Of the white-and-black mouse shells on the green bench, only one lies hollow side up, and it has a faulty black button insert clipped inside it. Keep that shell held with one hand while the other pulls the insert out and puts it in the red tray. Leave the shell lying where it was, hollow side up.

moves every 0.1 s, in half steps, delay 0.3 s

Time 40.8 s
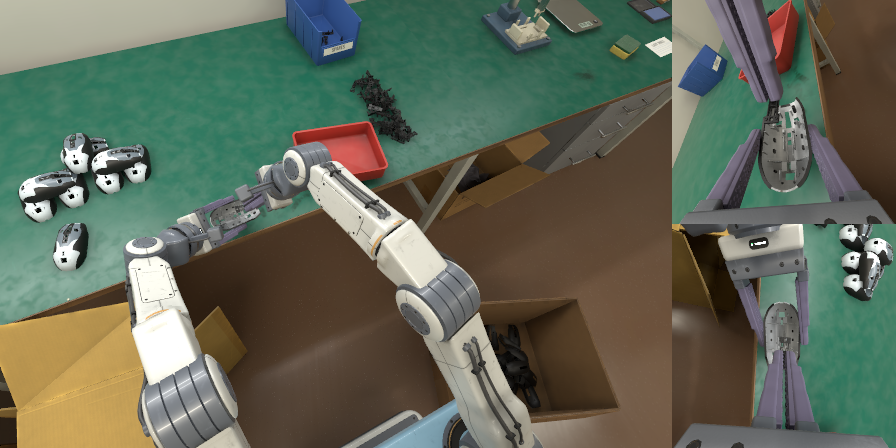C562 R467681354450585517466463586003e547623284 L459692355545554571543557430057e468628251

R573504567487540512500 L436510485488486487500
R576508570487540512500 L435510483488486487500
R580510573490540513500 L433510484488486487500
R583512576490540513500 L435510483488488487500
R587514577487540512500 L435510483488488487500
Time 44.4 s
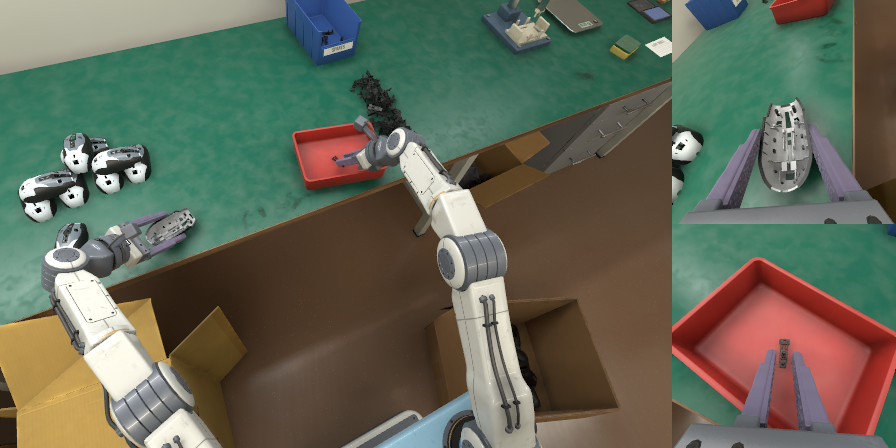C562 R520703406455579542569500573020e568638307 L422703350542559568568529433057e447658252

R512414487507500508500
R515394483508500510507
R516388481509500511500
R516400481508500510503 L505494485500500500521
R515424483507500508500 L501482476
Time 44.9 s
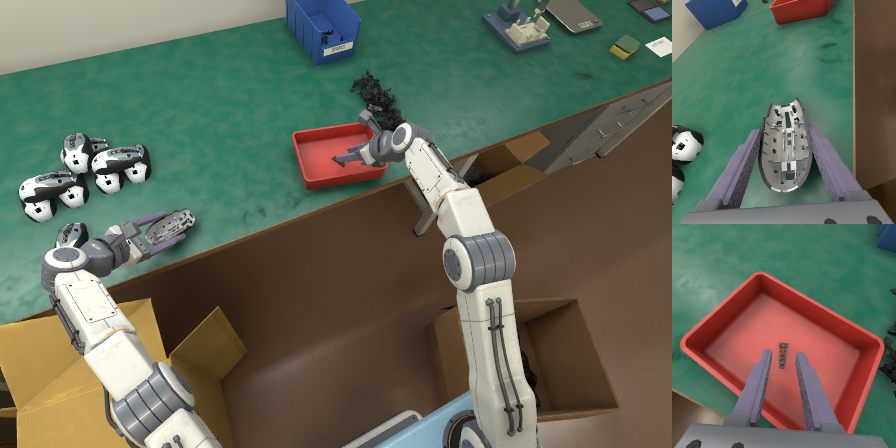C562 R522692405453576545569500572037e570630303 L422703350542559568568529433057e447659252

R510452487 L493462462503498501500
L487442447
L485428437
L486422434
L489430442
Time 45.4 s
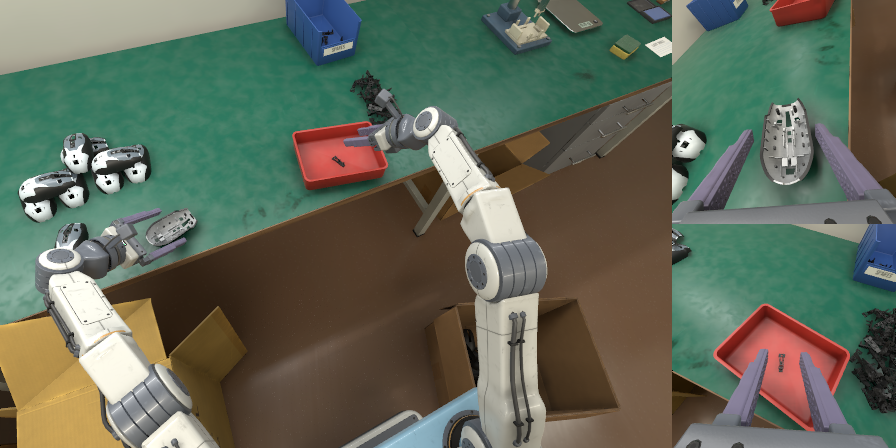C562 R524674402449571549569500572040e573623297 L421699347542559569569529433078e447650249

L493446455
L497466471
L501484482
hold
R503500497
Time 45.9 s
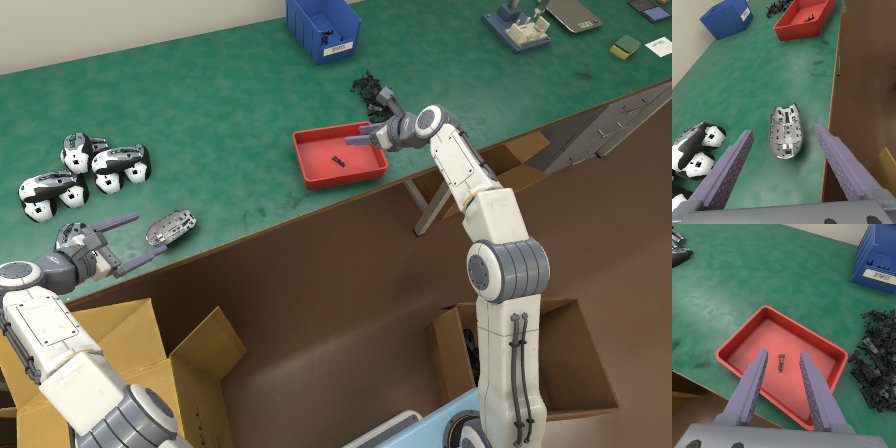C562 R524674402449571549569500572040e573623297 L417684336542559569569530434078e448639242

hold
hold
hold
hold
hold
